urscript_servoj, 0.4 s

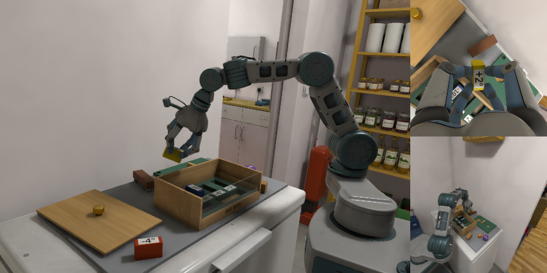R joints 67 -93 26 81 11 49 116, 626 43 168, 41 6 -91, -13 -98 -13, 38, tips 0 -28 157, 29 0 157, 0 29 156, -29 0 157. Torso joints 573. Base. Camera 76 836 465, 48 -84 -25, -86 -50 6
servoj([1.1625, -1.6257, 0.4560, 1.4107, 0.1959, 0.8519, 2.0215])
rq_move(195)
set_thumb([0.000, -0.028, 0.157])
set_index([0.029, 0.000, 0.157])
set_middle([0.000, 0.029, 0.156])
set_ring([-0.029, 0.000, 0.157])
set_torso([0.573])
set_base([0.000, 0.000, 0.0000])

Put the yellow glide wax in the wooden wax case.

servoj([1.2101, -1.6782, 0.3648, 1.4891, 0.2526, 0.9522, 2.2792])
rq_move(218)
set_thumb([0.000, -0.018, 0.153])
set_index([0.011, 0.000, 0.149])
set_middle([0.000, 0.013, 0.150])
set_ring([-0.012, 0.000, 0.149])
